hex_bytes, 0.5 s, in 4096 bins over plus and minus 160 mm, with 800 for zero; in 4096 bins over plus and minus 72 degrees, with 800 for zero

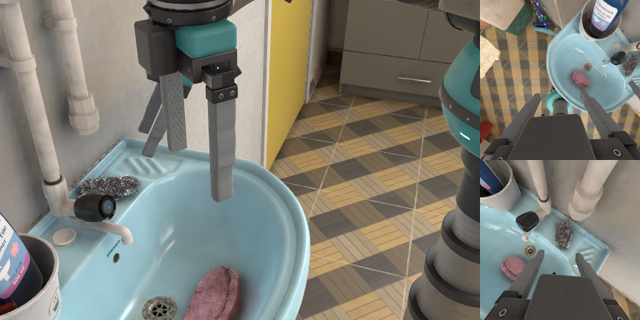R -147 429 697, -44 89 -12, -23 1 97, 64. L -39 266 390, 0 100 0, -51 0 86, 80. Camera 1365, 0 56 83, 100 0 0

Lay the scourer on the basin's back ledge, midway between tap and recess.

done
